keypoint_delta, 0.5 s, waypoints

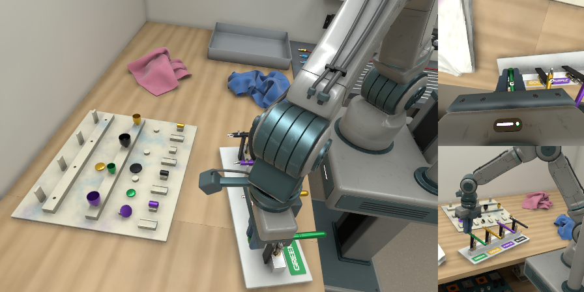R 101 432 229, 0 100 -1, -13 1 99, 12. Base. Camera 1341, 7 70 71, 100 -9 0

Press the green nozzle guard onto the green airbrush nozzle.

R500500500502500487498501512 B500500500
